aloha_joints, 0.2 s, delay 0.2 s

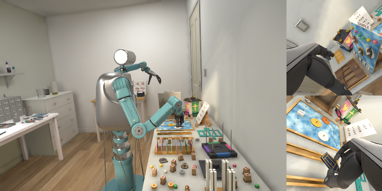R joints 21 17 2 116 47 -100 -36, 445 -222 76, 0 -1 -100, 59 81 -1, 16, tips 17 24 107, 17 67 108, 6 44 65. L joints 60 113 -32 129 105 -62 17, 360 400 333, 0 0 -100, -99 17 0, 96, tips 15 12 123, 21 -106 124, 4 -106 125. Torso joints 296. Base. Camera 157 -1327 507, 4 98 -17, 99 -6 -8
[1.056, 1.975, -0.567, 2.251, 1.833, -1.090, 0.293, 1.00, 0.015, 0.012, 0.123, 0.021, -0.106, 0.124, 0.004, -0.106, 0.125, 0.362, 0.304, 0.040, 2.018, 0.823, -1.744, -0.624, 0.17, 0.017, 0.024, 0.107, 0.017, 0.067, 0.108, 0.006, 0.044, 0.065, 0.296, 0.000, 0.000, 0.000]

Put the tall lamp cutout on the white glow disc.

[1.056, 1.975, -0.567, 2.251, 1.834, -1.090, 0.292, 1.00, 0.015, 0.012, 0.123, 0.021, -0.106, 0.124, 0.004, -0.106, 0.125, 0.515, 0.228, -0.185, 1.846, 0.859, -1.732, -0.760, 0.01, 0.017, 0.027, 0.106, 0.018, 0.062, 0.107, 0.006, 0.044, 0.065, 0.296, 0.000, 0.000, 0.000]
